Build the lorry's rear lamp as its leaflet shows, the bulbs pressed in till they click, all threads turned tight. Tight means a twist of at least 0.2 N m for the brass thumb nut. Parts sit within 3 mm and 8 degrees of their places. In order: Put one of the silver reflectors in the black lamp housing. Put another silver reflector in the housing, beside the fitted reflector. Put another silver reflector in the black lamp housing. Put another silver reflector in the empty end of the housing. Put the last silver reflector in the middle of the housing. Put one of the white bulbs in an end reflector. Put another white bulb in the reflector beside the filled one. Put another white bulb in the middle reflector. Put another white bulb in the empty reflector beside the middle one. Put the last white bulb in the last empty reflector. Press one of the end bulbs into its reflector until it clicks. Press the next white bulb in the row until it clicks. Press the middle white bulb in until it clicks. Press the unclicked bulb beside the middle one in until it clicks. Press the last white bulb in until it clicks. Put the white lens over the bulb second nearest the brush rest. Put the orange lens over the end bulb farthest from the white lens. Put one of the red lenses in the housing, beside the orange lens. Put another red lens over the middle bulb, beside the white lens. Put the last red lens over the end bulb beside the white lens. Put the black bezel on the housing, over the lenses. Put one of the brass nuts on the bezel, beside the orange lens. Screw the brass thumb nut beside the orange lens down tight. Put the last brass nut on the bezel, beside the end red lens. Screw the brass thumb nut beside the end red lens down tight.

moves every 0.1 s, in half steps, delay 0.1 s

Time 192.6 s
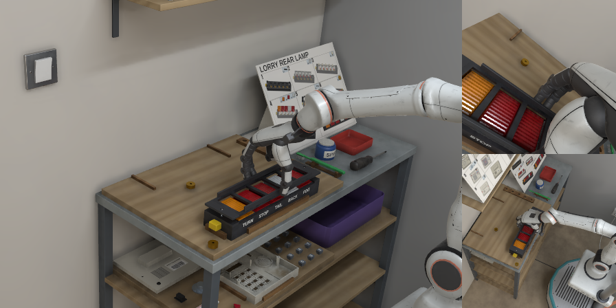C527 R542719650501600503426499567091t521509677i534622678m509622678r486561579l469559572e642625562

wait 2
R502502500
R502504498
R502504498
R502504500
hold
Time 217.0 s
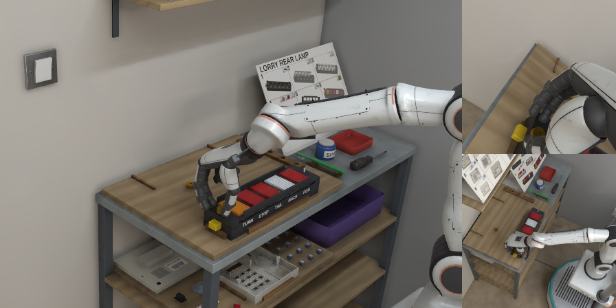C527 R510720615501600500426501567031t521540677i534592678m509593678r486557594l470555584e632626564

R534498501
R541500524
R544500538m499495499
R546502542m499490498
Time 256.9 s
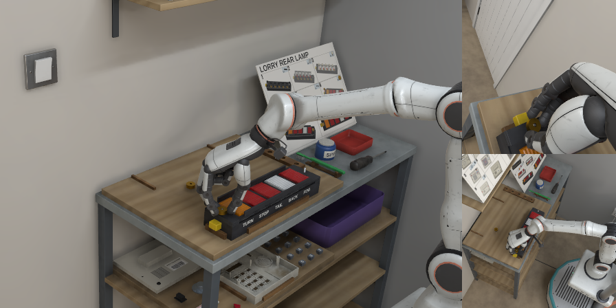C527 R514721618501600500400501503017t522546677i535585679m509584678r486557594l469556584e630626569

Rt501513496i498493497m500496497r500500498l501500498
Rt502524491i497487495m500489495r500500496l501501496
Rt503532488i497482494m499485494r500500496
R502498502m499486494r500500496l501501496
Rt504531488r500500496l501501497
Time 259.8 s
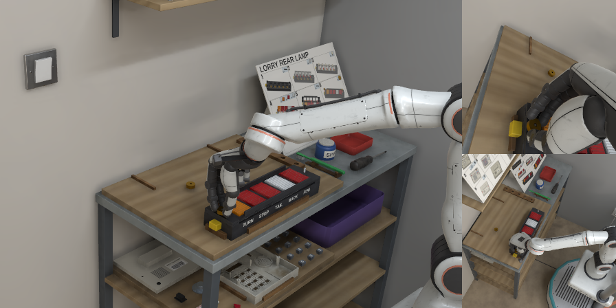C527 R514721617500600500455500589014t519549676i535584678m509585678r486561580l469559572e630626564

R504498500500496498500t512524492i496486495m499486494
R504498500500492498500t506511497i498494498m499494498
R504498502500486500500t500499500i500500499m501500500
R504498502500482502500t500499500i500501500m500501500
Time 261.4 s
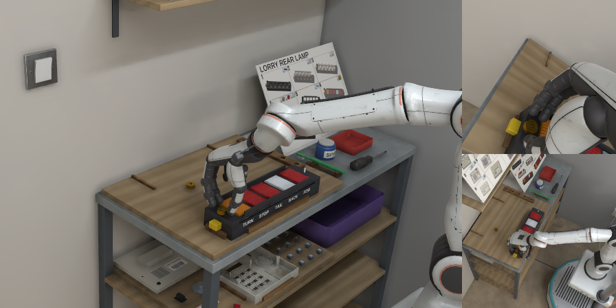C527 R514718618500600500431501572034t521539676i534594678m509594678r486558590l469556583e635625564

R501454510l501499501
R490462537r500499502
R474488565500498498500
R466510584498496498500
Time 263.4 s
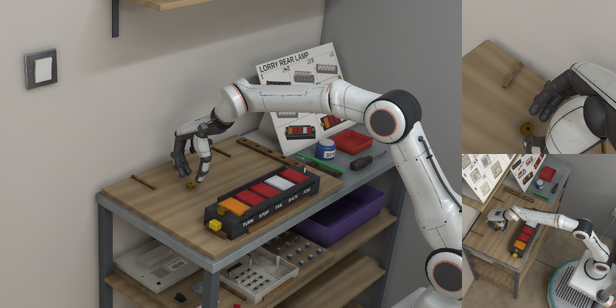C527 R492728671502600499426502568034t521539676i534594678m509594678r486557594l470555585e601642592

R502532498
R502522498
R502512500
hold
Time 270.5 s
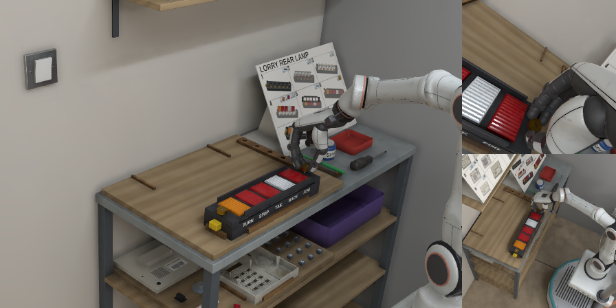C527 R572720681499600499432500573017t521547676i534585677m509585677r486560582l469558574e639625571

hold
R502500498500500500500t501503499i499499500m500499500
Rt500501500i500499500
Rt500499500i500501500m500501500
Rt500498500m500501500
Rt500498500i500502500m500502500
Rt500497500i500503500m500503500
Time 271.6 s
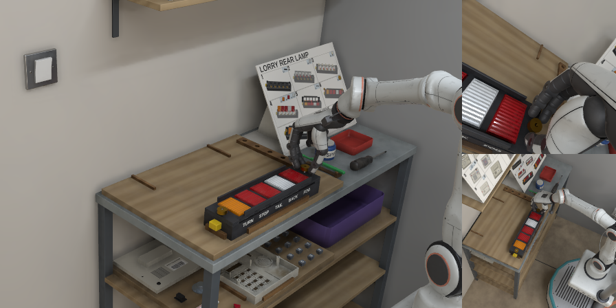C527 R572721681499600500434500575026t520543676i534590678m509591677r486559583l469557575e639625570

Rr499500505l502497505
hold
Rt500499501m500500501r500500503
R502498502r500500503l500500502
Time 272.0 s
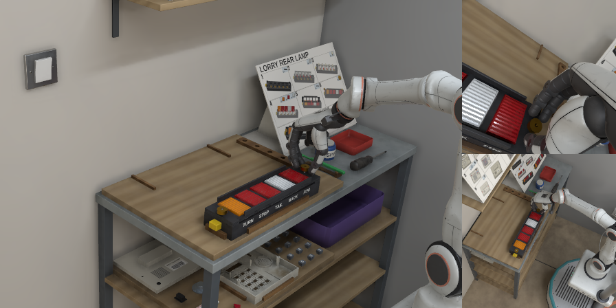C527 R572721681499600500434500575029t521541676i534591678m509592677r485559589l470554581e639625570

R512498521500490498500l500500502
R518496536500480498500r500499502
R503498526500484500500r500499502l500501502
R480498498500494500500
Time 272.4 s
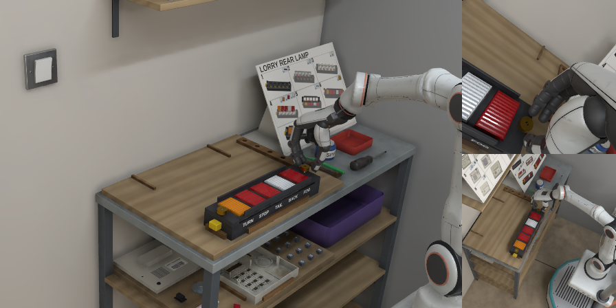C527 R573720686500600499427500568030t521540677i534591678m509592678r486558592l470554583e638626575

R465498473r500499501
R466498461r500499501
R479498448t505504499
R498498444t504506499
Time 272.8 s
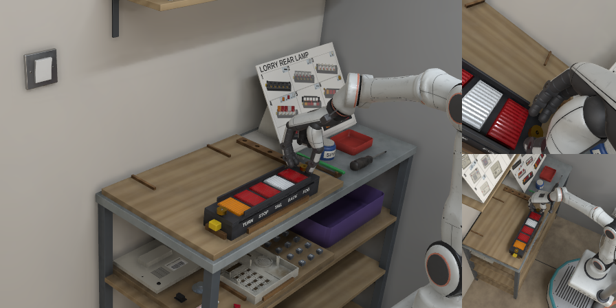C527 R568720680500600499426501568032t520538677i534591677m509592678r486557594l469555584e638626573

R521498466t501502500
R534500497
R540502520t499495501
R546502536t498493501
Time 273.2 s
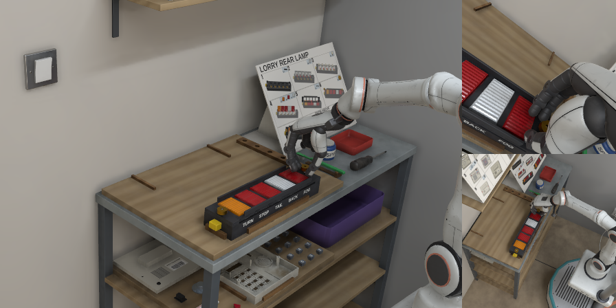C527 R571720675500600500426500568030t523544676i534591677m510598680r486557594l469555584e641625567

R548502541t499498500m498490497
R544502540i499498500m499489496
R524502538i497491499m500496498
R495502529i497489498m500501500
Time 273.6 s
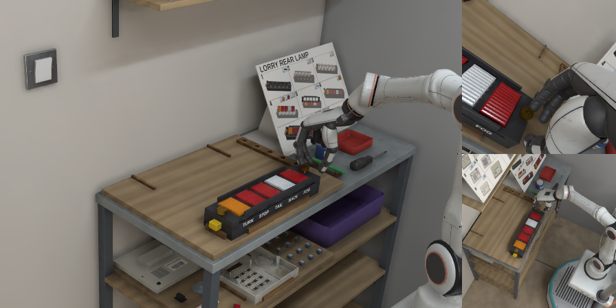C527 R579720684500600499426500568032t521540677i535598679m509590677r486557594l469555584e640625571

R465498512i499494499
R447498491i501500500m500502501
R449498473
R460498460i500502500
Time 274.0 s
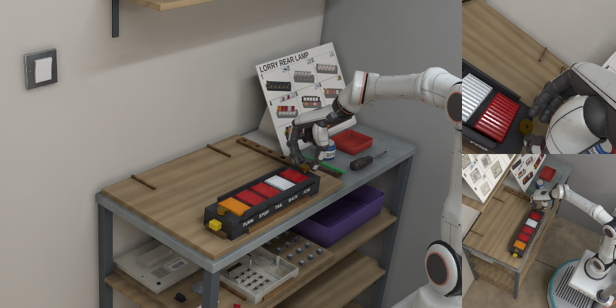C527 R571720685501600499427501568032t519538677i534590678m509592678r486557594l469555584e638626575

R479498448t503504499
R498498442t503506499
R521498466t501502500
R534500497
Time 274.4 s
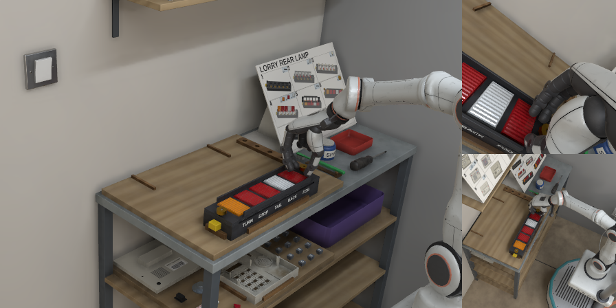C527 R569720675500600500427500568028t521543676i533592678m509593678r486557594l469555584e640625567

R540500522t501497501
R544500538
R548502541m499490497
R544502538m499490497
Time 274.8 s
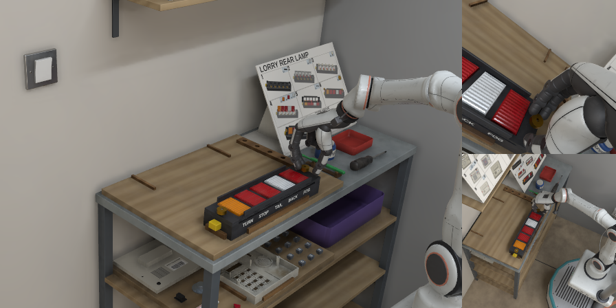C527 R575720679499600500426500567035t521541677i535597679m509596679r486557594l469555584e640625569

R524502538i498491499m500497499
R495502531i498489498m500501500
R465498512m500502501
R449498489i501500500
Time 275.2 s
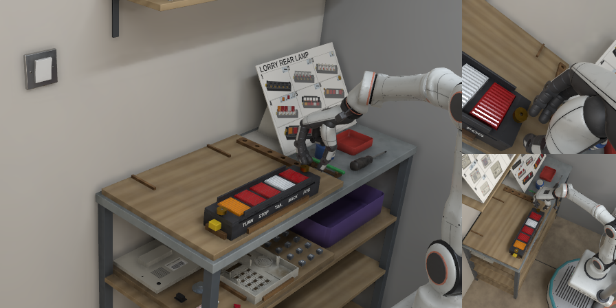C527 R577720687500600499427501568029t521541677i533590678m509591677r486557594l469555584e639626574

R451498473i501502501
R462498462
R479498450t502504499i500501500
R496498444t502506499
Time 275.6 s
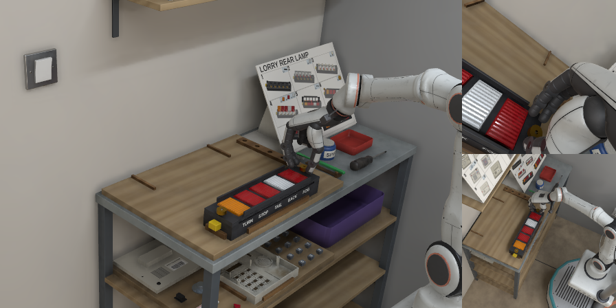C527 R568720681501600500427501568033t520538677i533592678m509592678r486557594l469555584e638626573

R521498466t501502500
R534500495
R540502522
R546502538t499496500
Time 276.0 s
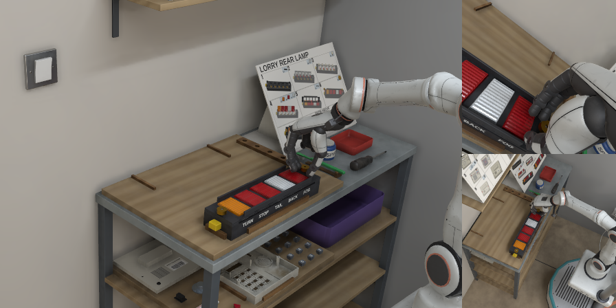C527 R571720675500600500426500568030t522543677i534592678m510598680r486557594l469555584e641625567

R551502543m499491497
R544502538m499490497
R524502536i497490498m500497499
R495502531i498488498m500501500
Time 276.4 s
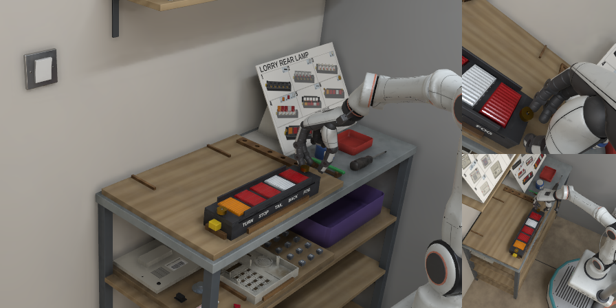C527 R579720684500600499426500568032t522541676i535599679m509590677r486557594l469555584e640625571

R465498512i499493499
R449498491i501500500
R449496473i500503500
R462498462
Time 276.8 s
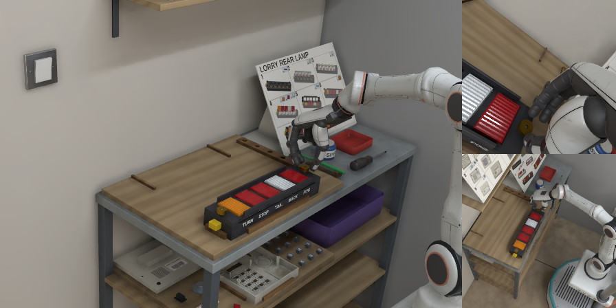C527 R571720685501600499427501568032t519538677i534590678m509592677r486557594l469555584e638626575

R479498448t504505500
R498498444t503506500
R521498468t501502500
R534500497t501500500
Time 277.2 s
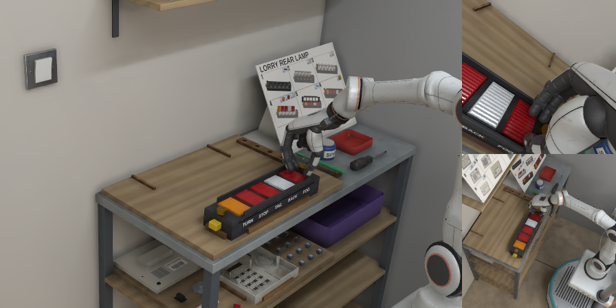C527 R568720675500600500427500568028t521543676i533592678m509592677r486557594l469555584e640625569

R540502522t499496500
R546502538t498494501
R550504541t499498500m499491498
R544504538i500498500m499490498
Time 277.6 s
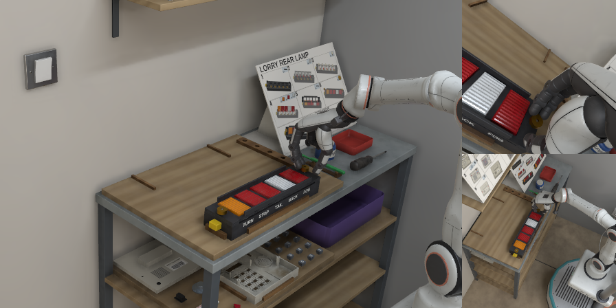C527 R575720680499600500426500567035t521541676i535597679m509596679r486557594l469555584e640625568

R524504538i498491499m500497500
R497504530i498489498m500501500
R465500512i499493499
R449498489i500499500
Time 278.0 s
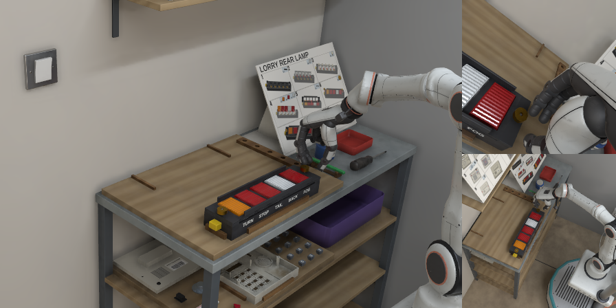C527 R577720687500600499427501568029t521541676i533590678m509591678r486557594l469555584e639626574

R449498473i501502500
R460498462
R479498450t503505500
R498498444t503506500
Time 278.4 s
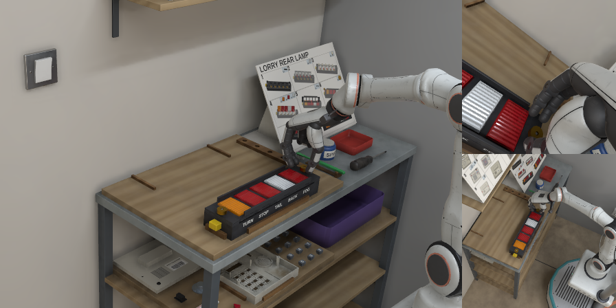C527 R567720680501600499427501568032t520538677i534592677m509592678r486557594l469555584e638626573

R523498466t502502500
R536500496
R540502522t500496500
R546504538t498493501
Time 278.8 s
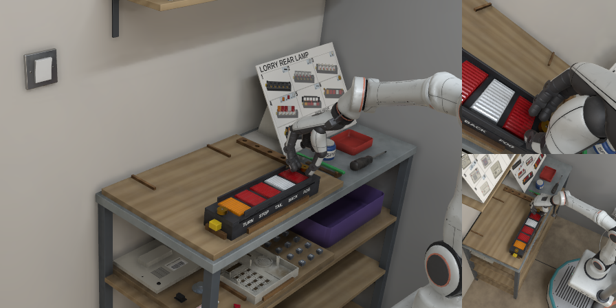C527 R571719675500600500426500568029t523545676i534592677m510598679r486557594l469555584e641625566

R550506541t499497500m499490498
R544504540t499500500i499500500m499489498
R524506538i497492499m500496499
R499506530i497490499m500501500
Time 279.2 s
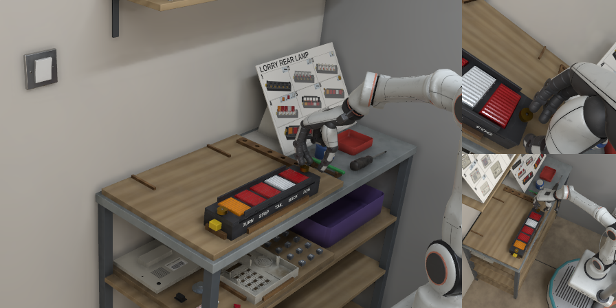C527 R579720685499600499426500568030t521541676i534595678m509590677r486557594l469555584e640626573

R477500510i499494499
R471498491i500499500m500502501
R473498475i501502500
R479498468
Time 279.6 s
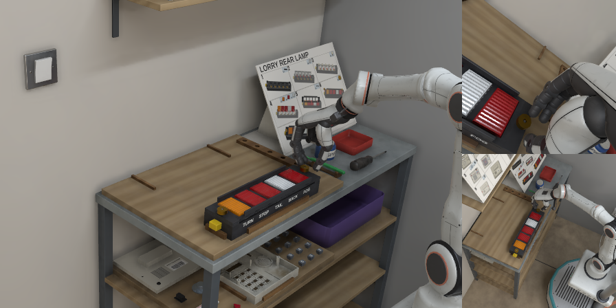C527 R573720684500600499427501568029t521541676i533591678m509592678r486557594l469555584e638626574

R490498477
hold
hold
hold
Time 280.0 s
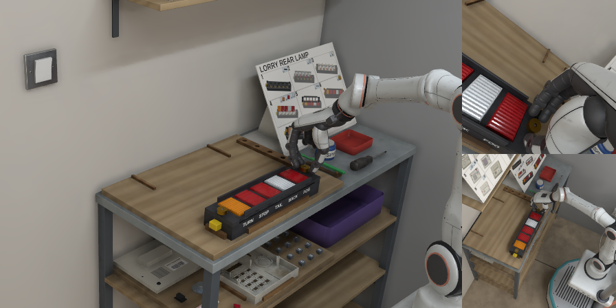C527 R572720681500600500427500568030t521541676i534592678m509592678r486557594l469555584e639626571

R510500521
R518500538
R502500524
R480498496
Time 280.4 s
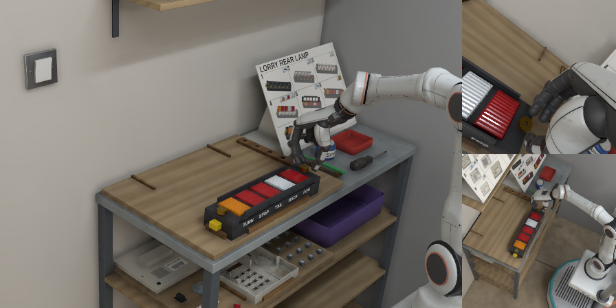C527 R574720686500600499427501568030t521541676i534592678m509592678r486557594l469555584e638626575

R465498473
R466498461
R477500448t504504500
R498498444t504505500
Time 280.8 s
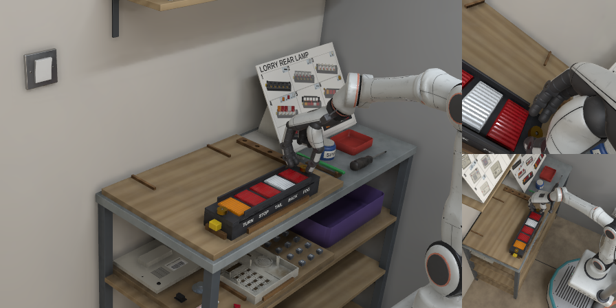C527 R567720680500600499427501568032t520539677i534592678m509592678r486557594l469555584e638626573

R521498466t502502500
R534500497t501500500
R540502520498498500500t499496500
R546504536t498494501
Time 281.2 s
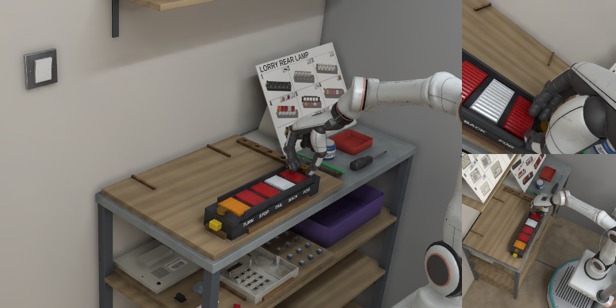C527 R571720675500600500426500568030t523544676i534592678m510598680r486557594l469555584e641625567

R548504541m499490497
R542504538m499489496
R524506538t500501500i498492499m500496498
R497506528t500501500i498490499m500501501
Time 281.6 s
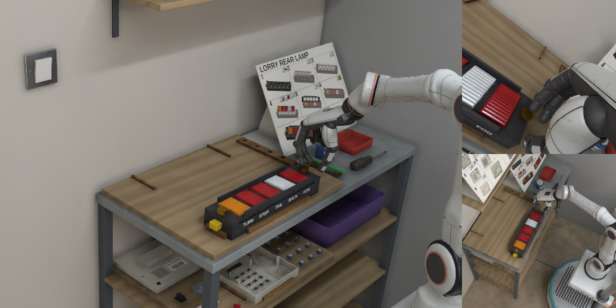C527 R579720684499600500426500567033t521540677i535598679m509590677r486557594l469555584e640625571

R467500509i499493499
R449498489i500499500m500502501
R447498473i500502500
R460498462
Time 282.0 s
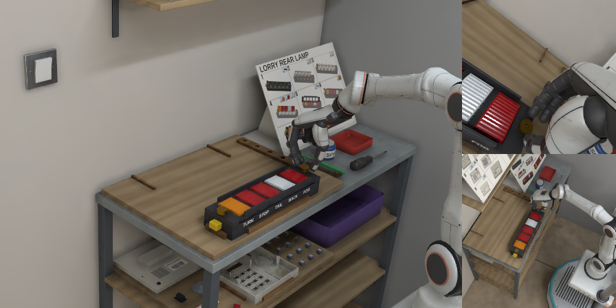C527 R571720685500600499426501567031t520539677i533590678m509592678r486557594l469555584e638626575

R481498450
R498498444t503506499
R521498466t501502500
R534500497t501500500
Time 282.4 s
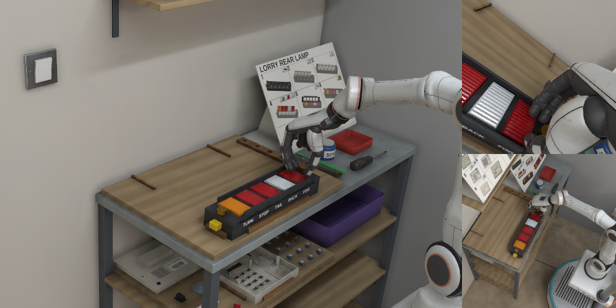C527 R568720675500600500426500567028t521543676i533592678m509592678r486557594l469555584e640625569

R540502522t500496501
R546504538t498493501
R550504541t499498500m499491498
R544504538i500499500m499490497
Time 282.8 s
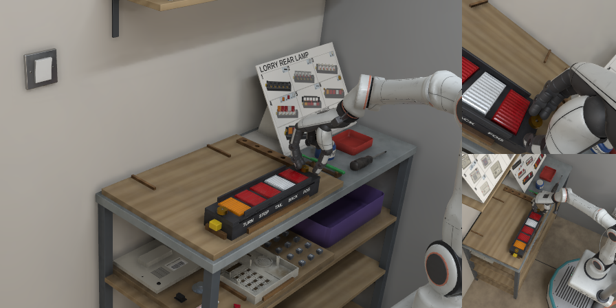C527 R576719681499600500426499567035t521540677i535599679m509594678r486557594l469555584e640625570

R524506538i498492499m500497499
R495508529i498491498m500501500
R465502512i499494499
R449498491i501500500
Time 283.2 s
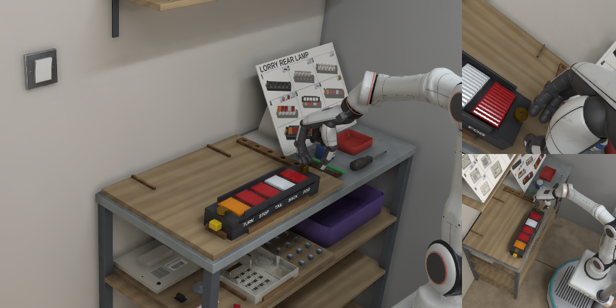C527 R577720687499600499426500567029t521541676i533590678m509591677r486557594l469555584e639626574

R451498473
R460498462i500502500
R479498448
R498498444t503506499
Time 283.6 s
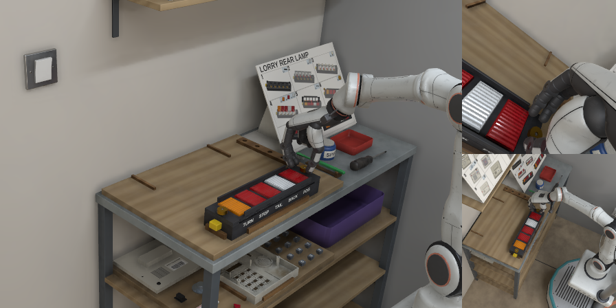C527 R567720681501600500426501567032t520538677i533591678m509592678r486557594l469555584e638626574

R521498466t501502500
R534500497
R540502522t500497501
R546502538t499495501
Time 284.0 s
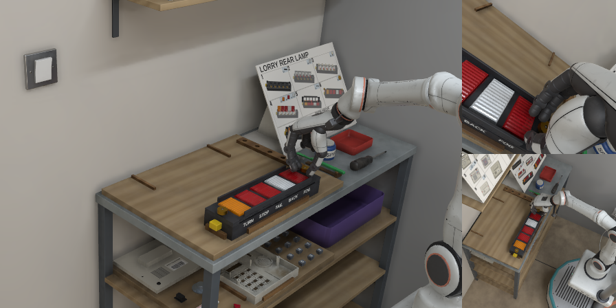C527 R571720675500600500426500567030t522543676i533592678m510597679r486557594l469555584e641625567

R548506541m499493499
R542506538t499499500m499493499
R522510536m500498500
R495512533m500501500
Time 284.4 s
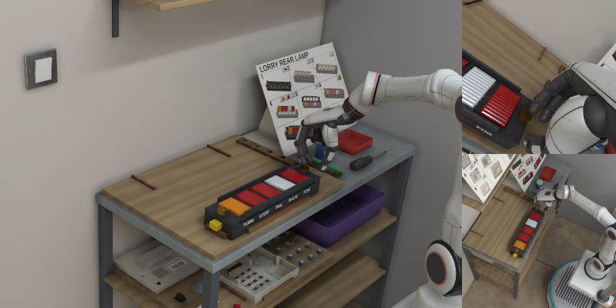C527 R579719684499600500426499567031t521540677i534594678m509591678r486557594l469555584e640625571

R465502514i500498500
R449496489i500500501
R449498471
R462498462
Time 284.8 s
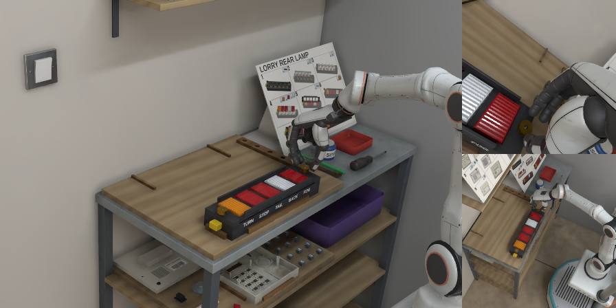C527 R571720685500600499426501567032t519539677i533592678m509592678r486557594l469555584e638626575

R479500448t505504500
R498500444t506507499i500500499
R518500460t502502500
R531498491
